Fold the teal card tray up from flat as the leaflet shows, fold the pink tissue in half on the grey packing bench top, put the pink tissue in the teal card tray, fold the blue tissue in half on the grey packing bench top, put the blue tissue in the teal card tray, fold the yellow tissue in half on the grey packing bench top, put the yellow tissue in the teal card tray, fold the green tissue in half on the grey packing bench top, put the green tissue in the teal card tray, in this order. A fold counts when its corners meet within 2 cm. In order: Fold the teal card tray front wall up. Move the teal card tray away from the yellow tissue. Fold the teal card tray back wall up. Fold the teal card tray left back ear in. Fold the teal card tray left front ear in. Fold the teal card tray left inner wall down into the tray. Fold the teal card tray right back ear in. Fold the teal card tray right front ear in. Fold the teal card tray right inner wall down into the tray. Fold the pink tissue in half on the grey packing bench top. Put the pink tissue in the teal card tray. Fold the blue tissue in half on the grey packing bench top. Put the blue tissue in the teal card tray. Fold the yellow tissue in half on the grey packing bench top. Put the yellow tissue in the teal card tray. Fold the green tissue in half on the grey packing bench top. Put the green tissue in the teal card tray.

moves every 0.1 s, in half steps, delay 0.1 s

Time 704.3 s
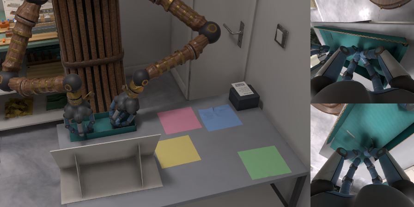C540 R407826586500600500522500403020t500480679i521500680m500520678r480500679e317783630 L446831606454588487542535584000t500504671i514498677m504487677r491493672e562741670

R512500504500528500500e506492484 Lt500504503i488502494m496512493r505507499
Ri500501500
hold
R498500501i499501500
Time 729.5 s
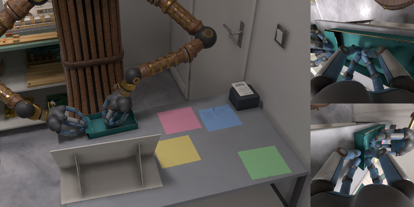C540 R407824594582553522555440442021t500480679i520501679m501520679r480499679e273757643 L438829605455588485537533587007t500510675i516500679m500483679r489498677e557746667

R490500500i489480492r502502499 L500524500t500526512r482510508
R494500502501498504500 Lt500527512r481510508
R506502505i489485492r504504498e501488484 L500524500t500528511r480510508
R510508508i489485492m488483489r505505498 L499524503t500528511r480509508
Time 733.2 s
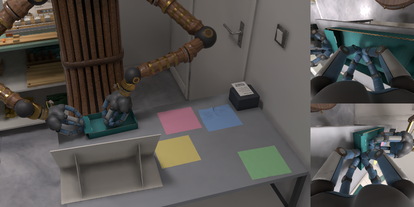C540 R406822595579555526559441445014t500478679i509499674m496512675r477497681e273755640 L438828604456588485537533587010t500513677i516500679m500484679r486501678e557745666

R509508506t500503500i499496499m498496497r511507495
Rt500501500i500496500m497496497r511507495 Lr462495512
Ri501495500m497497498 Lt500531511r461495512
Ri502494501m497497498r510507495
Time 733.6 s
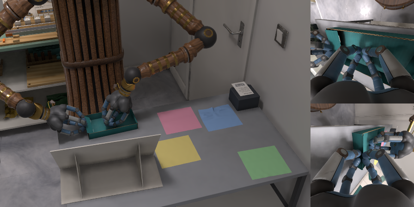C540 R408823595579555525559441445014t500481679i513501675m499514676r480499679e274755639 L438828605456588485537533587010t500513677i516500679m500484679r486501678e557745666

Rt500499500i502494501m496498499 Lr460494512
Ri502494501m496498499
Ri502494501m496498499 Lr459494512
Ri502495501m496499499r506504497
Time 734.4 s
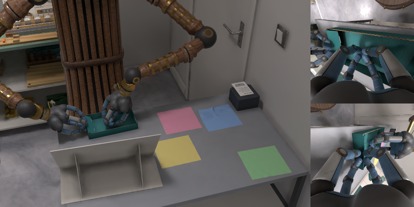C540 R408823595580555526559441445017t500480679i519499678m500517678r484502677e274755640 L438829605455588485537534587010t500513676i516500679m500484679r486499677e557745667

Ri501497500m496500500r502501499 Lt500532512
Ri501498500m496501500r501501499 Lr457496513
Rr501500500
Rm497501500r500499500 Lr457497513
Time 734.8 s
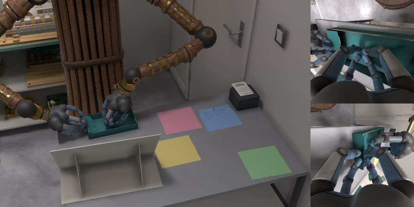C540 R408823595580555526559441445018t500480679i520498679m499518678r484502677e274755640 L438829605455588485537534587010t500513676i516500679m500484679r486499677e557745667

Ri500499500r499499500
Rm498500500r499499501 Lt500533512r456497513
Ri500500501r498499501
Rm499500501r498499502
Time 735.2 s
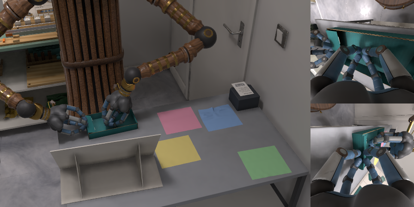C540 R408823595580555526559440445020t500480679i520498679m498520678r483502677e274755640 L438829605455588485537534586010t500513677i516500679m500484679r486499678e557745667

Rr497498502
Ri499500500r497499502
Ri499501499r497499501 Lr455498512
Rm500499500r497500501
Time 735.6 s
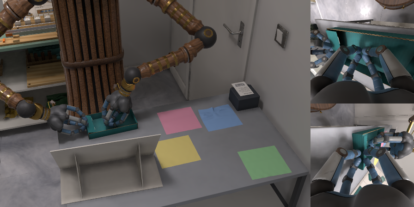C540 R408823595580555526559440445020t500480679i520499680m499520679r482500679e274755640 L438829604455588485537534586010t500513677i516500679m500484679r486499677e557745667

R503506501e500496493
R503510501 Lr455498513
R503512501m500499499 Lt500534513r455499513
R503514501
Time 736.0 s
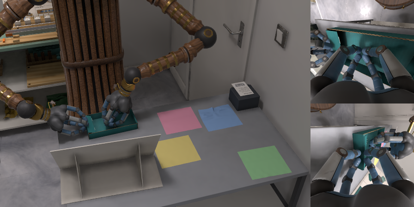C540 R408824595580555526559440445021t500480679i521501679m500521680r480499679e274755639 L438829605455588485537534586010t500513676i516500679m500484679r485499677e557745666

Ri498499499m498498499
Ri497498499 Lr456500512
R503510501i496498499m497496499 Lr456501512
Ri496497499
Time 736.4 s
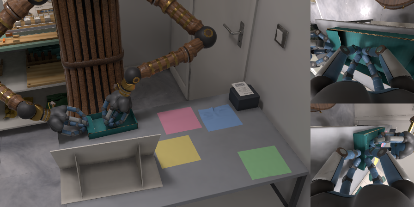C540 R408824595580554526558440445022t500480679i522502679m502522679r480500679e275756639 L438828604455588485537534586010t500514677i516500679m500484679r484498678e557745666

Ri495497498m496496498
Rm496495498r499501500 Lr457502512
R501512502i494496498m495495498
R500514500 Lr457503512
R500516500m495494498
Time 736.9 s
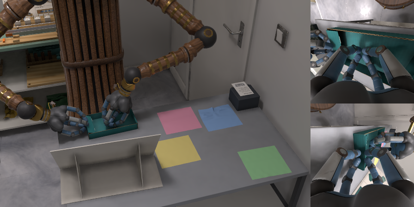C540 R408824595580554526558440445022t500480679i522502679m502522679r479500679e275756639 L438828604455588485537534586010t500514677i516500679m500484679r484498678e557745666

Ri493495498m494494498r501500500 Lt500533512
Ri492494497m493493497 Lr457504512
hold
Ri491493497m493492497 Lt500534512
Rm492492497 L501530502t500538511i504500500m500496500r452505511
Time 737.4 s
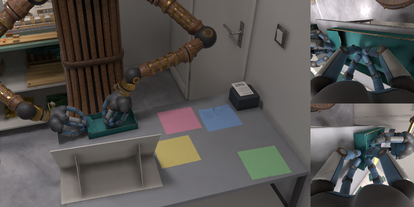C540 R408824595580554526558440445022t500480679i522502680m502522680r480500679e275756640 L438828604455588485537534586011t500514677i516500679m500484679r484498678e557745666

Ri490493496m492491497 L501520502t500539511r451505511
Ri490492496m492491496 L502506503t500538510r451505510
Rm491490496 L505494504t500527508i499500500m500500501r463504509
Ri489491495 L505486504497500514500t500497501i495500500m500505500r501502501
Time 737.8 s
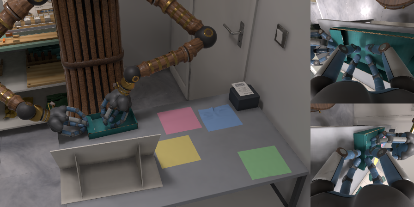C540 R408824595580553526558440445022t500480679i522502680m502522680r480500679e275756640 L438826604456588485537534586031t500530682i520500679m500480679r468499683e558745666

L501482504491502536500t500485496r515501496
Ri488491494m490490495 L478476496483500550500t500480494i494500500m500506499r521500494
Rm490490495 L445474484481500557500t500487497i494500500m500506500r516499496
Ri488492494m490490495 L431488477485500545500t500492499i494500500m500505500r510499498e479546522
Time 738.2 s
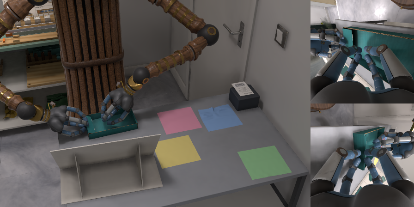C540 R408824595580554526558440445021t500480679i522501680m502521679r479499679e274756640 L434821603434572479527549583013t500518680i514500679m500486679r479500680e562748678

Ri488492494m490490495 L437508475t500494500i494500500m500505500r508500499
Rr502501499 L455522485t500494499i494500499m500506499r507500499
Ri487492494m489490495 L477528494t500493499r507500499
L494524499t500493499i495500498r508500499
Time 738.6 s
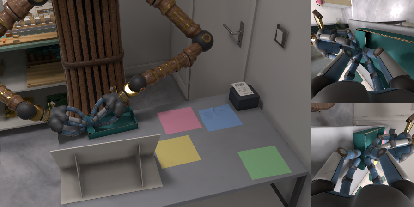C540 R408824595580554526558440445020t500480679i521500679m501520679r479499679e274756640 L421823599425561476520556581004t500512680i511500681m499489681r487500680e556757678

Ri487492494 Lt500494497i491500495m501508496r507500496
Rm489490495 L501504502t500493496i490500495m500511495r509500495
Ri487492494r503502500
Rr503502499
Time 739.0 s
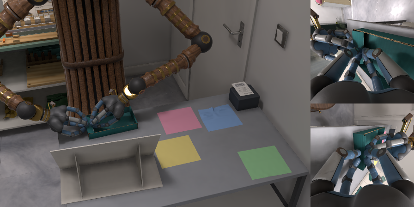C540 R408824595580554526558440445020t500480679i521500679m501520679r479499679e274756640 L421825599424561476519556580002t500511680i511500681m500489681r488500680e554759678

Ri486492494 L494504499m500510495
L486512497i491501495m500509495
R502516503i486492493m489490495 L486512497i489501497m500510496
Rr504503499 L493506500t500494496i488501497m499510496
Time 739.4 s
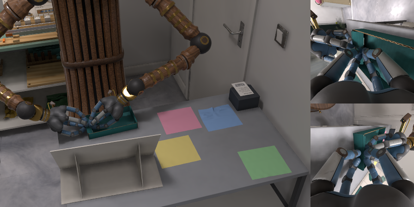C540 R408824595580554526558440445020t500480679i520500679m500520679r479499679e274756640 L419826598424561476519556580002t500511680i511500681m499489681r488500681e553760677

Ri487492493 Li492500495m499509495r508500496
Lt500494496
Lm500509494r508500495
Rr505504498
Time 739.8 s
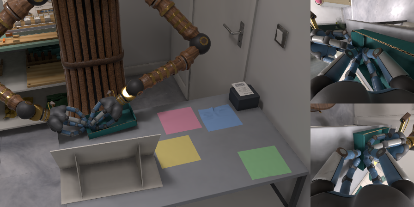C540 R407824595580554526558440445019t500480679i520499679m500519679r479499680e274756640 L419827598424561476519556580003t500511680i510500681m499489681r488501681e552760677

L497504499m499508495
R505512504 L492508498t500495497i493499495r507501496
R508508504i488493494r506504498 L486510497
R508504504 L482510495i493499496
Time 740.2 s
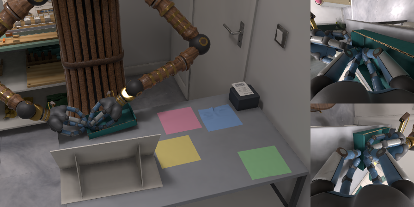C540 R408824595580554526558440445019t500480679i519499679m499519679r479499680e274756640 L418827598424561476519556580003t500511680i510500680m499489680r489501680e552761677

R509500506m491492496r506505497 L479508495m500507496
R512496506r507506497 L479508495i494498497
Ri490494495 L478506496t500495497i494497497m501506497r506501497
R510498508t500502499i492496496m494494497r507508497 Lt500491495i489497494m501511494r511500494
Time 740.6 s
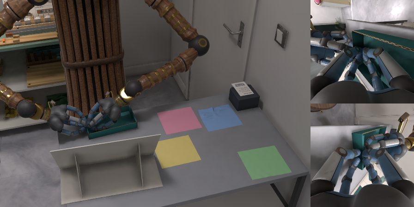C540 R408823595579556525559441445019t500478679i515497677m496517678r479497679e274754638 L417828597425561476520556580002t500512680i510501679m498491679r489502680e551762676

R511502509t500503499i494497496m496495497 L482504498t500480488i475497483m501525483r526500483
R514510510i495498497m496496498r508509496 L484504499t500471481i462497471m501537471r538499471
R514518510i496498498m497497498 Lt500469479i461498469m501539469r540499469
R514524510t500503499i497498498m498497498r508509496 Lr539498469
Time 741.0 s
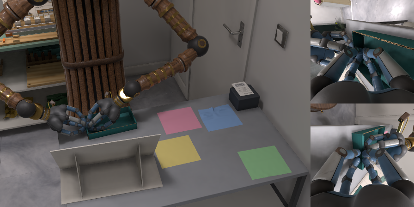C540 R408823594579556525559441445019t500479679i515497677m496517678r479498679e274754639 L416828597425561476520556581000t500511680i508501678m498492678r490502679e550762675

R514528510m498497498 L486504497
R514532510i497497499m498496499 L486504497499500503500
R516532509 Li461498470m502539470
R517530510t500499500i496495500 Lt500469480i461499470r539498470
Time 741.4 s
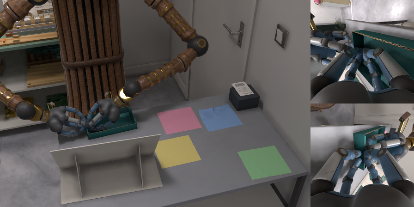C540 R407825594580554525558440445019t500482678i519502677m500521678r483502677e274756640 L416828597425561476520556580000t500511679i508501678m498492678r490502679e550762675

Rr503504499
Rt500499501i495493500 Lm502539469
Rm494493499r502503500 Li461499469r540498469
Ri495492500r501503500
R520520511r500502501 L485504496499498503500
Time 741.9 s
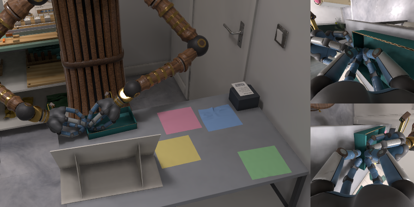C540 R407825594581553525557440445021t500481679i520502678m501521679r484503677e275757641 L416828597425561476520556581000t500511680i507501679m498492679r490502679e550762675

R518510509499496506500r499502501 L484504494
R517500508i496492500m494493498r499502501e507488471 L484502494499496503500
R517492508i497493500r499503501 L481502494
R514490510 L481500494
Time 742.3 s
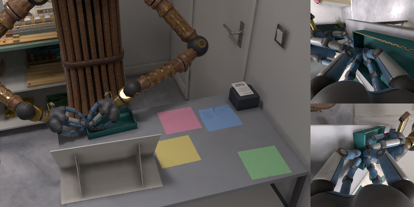C540 R407824594580554526559440445018t500481679i518498678m499518679r482499678e274756639 L416828597425561475518556581000t500511680i508501679m498492679r490502679e549763676

R515492511i499497500m497498499r500506500 L482500495498500501500
R516498513t500501499i501498500m499499499
R517508515i502499500r501507499
R517518515502498496500i503500500m501500499r502508499 L486502500
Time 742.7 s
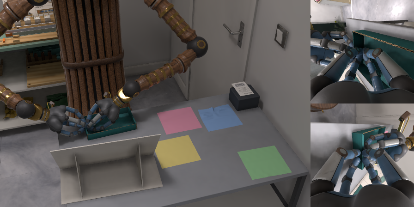C540 R407823593578557526560441446018t500479680i516496678m496516678r480497679e274754637 L415828596425562475518556581000t500511680i508501679m498493679r490502680e549764676

R517524515t500502499i503500501m501500500
R517530515i503499501m501500500r501507500 L486504500
R519534514i503498502
R520534515t500499500m499499500r499505501 L484506499
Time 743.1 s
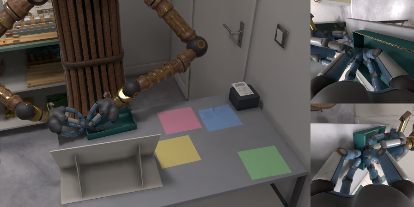C540 R407824593580555526559440446019t500481678i519500678m500519678r482501677e274756639 L415828596426562474518556581000t500511680i507501679m498492679r490502680e549764676

Rt500499501i501495502
Rr496502503
Ri500493502m496496500r495501503
R523528516i500492502m495495500r494500504
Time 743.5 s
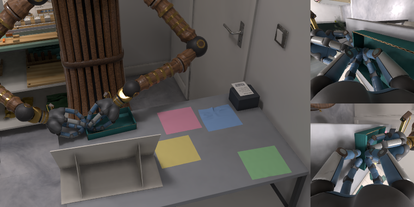C540 R406825593580553526558439445022t500480679i521503678m502522679r484504676e275757640 L415828596426562474518556581000t500511680i507501679m498492679r490502680e549764676

R522526514i500491502r493500504 L487504499
R520526511i499491502m494495500r492499505 L491504497
R516526509i499490502m494495500r492499505 L493504497
R513526508m493495499r492499504 L496504498
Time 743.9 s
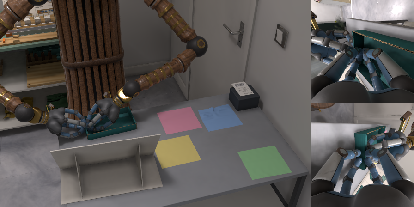C540 R406825593581553526558439445021t500480679i521503679m503521679r483502678e275758640 L415828596425561474518556581000t500511680i508501679m498492679r490502680e549764676

R511526509i498489501m492494499 L499502498
Rm491494499
Ri497488500r503499499
Rm490494498r504499498
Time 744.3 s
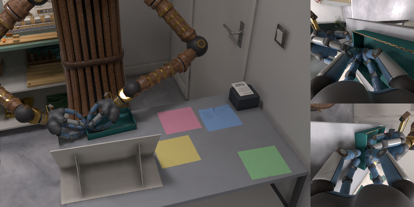C540 R406825593581552527558439445021t500480679i522503680m503521680r476501681e276758640 L415828596425561474518556581000t500510680i508501679m498492679r490502680e549764676

Ri496487499m489494498
R511526509m489493497r502500498 L496504498
R508524509i495487498m488493497 L496508498
R506520508i495486498 L497512499t500470479
R502512506m488494497 L502516499
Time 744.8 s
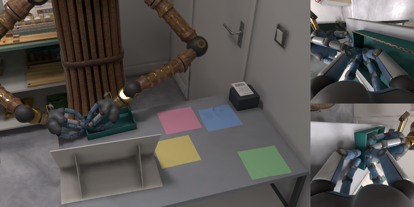C540 R406825593581552527558439445021t500480679i521502680m502520679r480500679e276758640 L415828596425560474518556581000t500510680i508500679m499492679r490501679e549764676

R498506504 L504516499
R493500500i496487498m490494497e493482486 L504516499
R489492498498500508500e489474484 Lm501541467
R483484497496500512500e485464481
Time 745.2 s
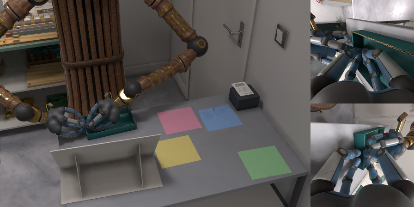C540 R406824593580554527559440446020t500480679i519498679m498519679r480500679e275756639 L416828597424560474517557581000t500509680i508499680m499491680r491500679e549764677

R478470493494500519500i497492498m494495497e477442470
R475456493490500528500i496493497e474412448
R486458497489500527500i500506500m505501501e483414444 L504512502
R498476501i502510501m508504502 L504504502
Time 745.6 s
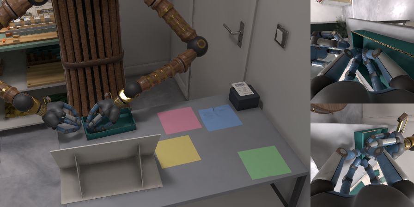C540 R402819592572565525566447448016t500480679i517488678m491515677r480500679e270744632 L416829596424560474517557581000t500509680i509499680m499490680r491500679e549764677

Ri503510501m508504502 L504494502
L507484503
L515470507501500494500
L531460513505500482500e523462484
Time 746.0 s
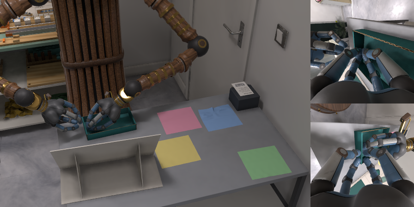C540 R402816591568570523570449449019t500480679i520499679m500519679r480500679e269738629 L417826596425561474518556581000t500509680i508500680m499491680r490501680e550763677

L533464513507500478500e521460478
L520480508
hold
R501500502
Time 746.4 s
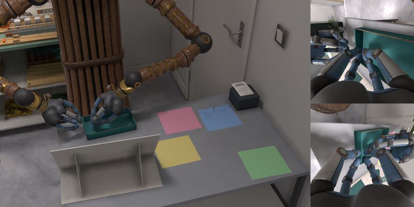C540 R402816592568570523570449449019t500480679i520499679m500519679r480500679e269738629 L422821598432569476523551583000t500509680i508500680m499491680r490501680e554757675

Lt500475483i466500475m501535474r534499475
Lt500482488i474499483m500527482r525498483
Lt500488492i483499489m500518488r516498489
R502500503 Lt500494496i492499495m499509495r507498495
Lt500495497i494500497m499507496r505498497
Lt500495497i494500497m499507496r506499497
hold
Li494500496m500507496r506499496
R502496503499500503500t500498500i502501500m500503500r498500500 L504496502501500497500t500495497
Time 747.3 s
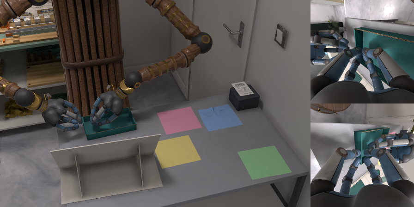C540 R402816592568570523570449449019t500480679i520499679m500519679r480500679e269738629 L422821598432569476524551583003t500512680i510500680m498489680r488501680e554757675

R505478504495500521500t500492500i508501500m500508500r493500500 L521468505506502484500t500502498i502499498m500500498r499499498
R507460503488502540500t500487499i513500500m500513500r487500500 L542436508510502469500t500517501i517499500m500484500r484499500
R516452501483502550500t500486499i515500500m500515500r485500500 L567436512513502462500t500524500i525499500m500477498r474499500
R527454501483502550500t500490500 L585452514513504459500t500522499i526500500m500474499r476500500e527396440
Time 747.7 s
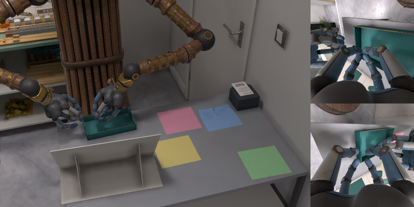C540 R402811592553583518578461451039t500470679i529500678m500528678r471500678e271727619 L429813599443580481531543585020t500522680i518499679m498482679r480500679e556750670

R540462499483502550500e602446384 L593468516513504459500m501483500e524394447
R547476497483504550500e626498397 L595476518515502458500i508501500r494500500
R551492497483504550500e642530407 L596484516515502458500t500501500i502501500m501498500r499500500
R549502498485502549500e651542420 L593488516513504459500m501500500
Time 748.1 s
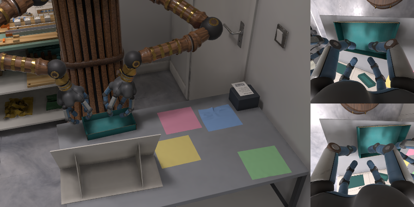C540 R409805590519598507587486452055t500462679i537500678m500537679r463500678e291714594 L450807603470595490543523587058t500539678i539499679m499461679r461501679e562729660

R534504501489502534500e611532450 L595492515513504459500t500499500
L593494516513502459500i499500500
L562494513510502472500
L522496507505502487500t500499500i499500500m500501500r501499500
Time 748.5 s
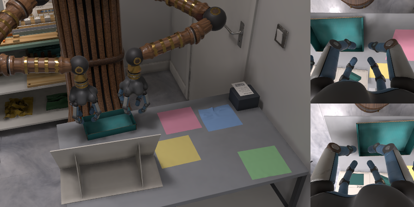C540 R415805589500600501587501452055t500462679i537500678m500537679r463500678e312720583 L469806605494600498548504588057t500538679i539500679m500462678r461501679e563713654

hold
L501500502
Lr501500500
R501500502
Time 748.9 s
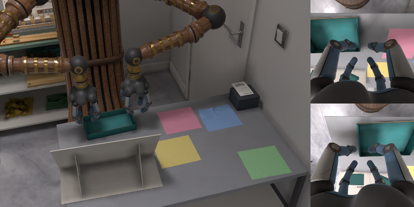C540 R414805590500600500588500452055t500462679i537500678m500537679r463500678e312720583 L472805606500600500549500587055t500537678i538500679m500462678r462500679e562710652

B499500503
B493502515
B485504532
B477505548
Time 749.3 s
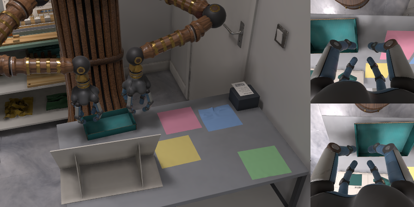C540 R418806591500600501589500455055t500462679i537500678m500537679r463500678e315720583 L475806610500600501546499589055t500537678i538500679m500463678r463500679e563710656

B473505557
B472506558
B476505550
B483504536
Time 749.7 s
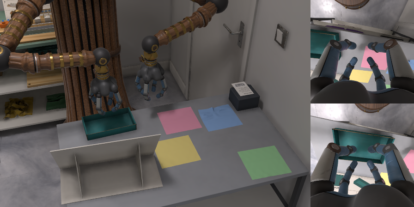C540 R436805605500600500595500468055t500462679i537500678m500537679r463500678e336720581 L490805632500600500532500595055t500537678i538500679m500463678r463500679e570710693

R497502495500500500500 B492502518
hold
hold
hold
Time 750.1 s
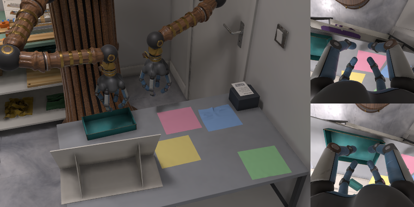C540 R444805612499600500597501475055t500462679i537500678m500537679r463500678e346720581 L495805642500600500526500597055t500537678i538500679m500463678r463500679e571711708

hold
hold
hold
hold
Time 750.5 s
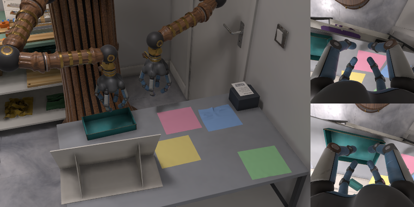C540 R443805612499600500597501475055t500462679i537500678m500537679r463500678e346720581 L495805642500600500526500597055t500537678i538500679m500463678r463500679e571710708

hold
hold
R531502510501504502500 L499486503
R564506519502508503500 L504476502
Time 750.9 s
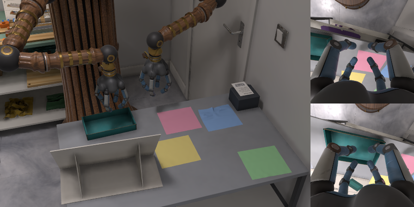C540 R444806612499600500597501474055t500462679i537500678m500537679r463500678e346720581 L495805642500600501526499597055t500537678i538500679m500463678r463500679e571710708

R579508523502510503500 L535484498503506501500
R581508522501510502500e590516501 L564498495504510499500
R579510523501510502500e591514505 L579516492504512499500
R576512523502510503500e586516509 L580530493504512499500
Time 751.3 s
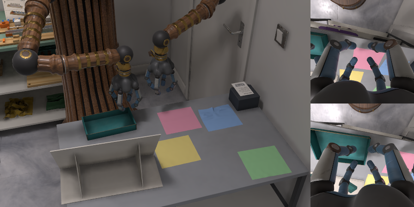C540 R459807616497600502595504468055t500462679i537500678m500537679r463500678e364724580 L502803641500600502530498595055t500537678i538500679m500463678r463500679e573707712

R575514521504508502500e582518514 L579538494507512500500
R574516520503508501500e579516516 L578540493506514498500
R572520521501510502500 L576542491504514499500
R572522521501510502500 L575542492504512499500
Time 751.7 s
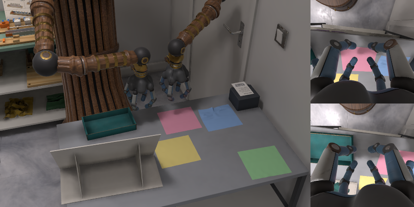C540 R476811620494600505592507462055t500462679i537500678m500537679r463500678e382727583 L520811639500600507539493592055t500537678i538500679m500463678r463500679e575707716

R572524521502510499500 L576542494505512497500e498508497
R570528520502510499500 L569540494505512497500
R566534518501508502500e570516532 L541524496
R560534517501508502500e566514532
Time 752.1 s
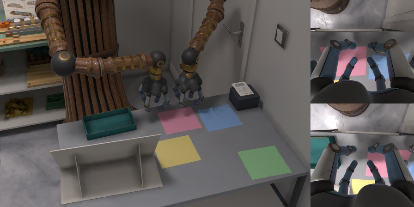C540 R494818625492599508588511454055t500462679i537500678m500537679r463500678e399731589 L538821638501599512548489587055t500537678i538500679m500463678r463500679e575710718

R535520512
R509506506
hold
hold
